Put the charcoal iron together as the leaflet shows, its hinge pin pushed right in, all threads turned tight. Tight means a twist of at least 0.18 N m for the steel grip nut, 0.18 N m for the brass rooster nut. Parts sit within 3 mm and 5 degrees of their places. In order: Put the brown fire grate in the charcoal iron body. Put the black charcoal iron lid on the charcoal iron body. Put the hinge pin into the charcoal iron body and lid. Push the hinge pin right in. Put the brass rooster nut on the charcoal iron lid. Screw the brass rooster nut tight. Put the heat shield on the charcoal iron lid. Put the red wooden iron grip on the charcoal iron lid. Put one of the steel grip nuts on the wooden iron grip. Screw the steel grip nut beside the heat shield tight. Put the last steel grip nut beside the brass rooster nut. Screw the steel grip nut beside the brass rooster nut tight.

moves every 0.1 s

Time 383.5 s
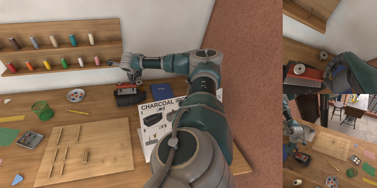C545 R483632411499600500526500597018t517531624i524565625m506564625r490543556l479542551e548563344 E440545

R501498499500531499500
R501499499500531499500
R502498499500531499500t499514496m500496499
R502499498500529500500
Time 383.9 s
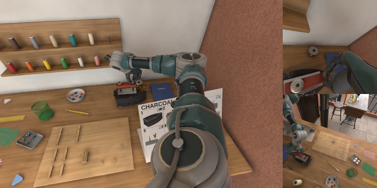C545 R483632411499600500564500577018t517531624i524564625m506563625r490543556l479542551e538568347 E440545

R502499498500519500500
hold
hold
Rt501511497i499496499m500497499
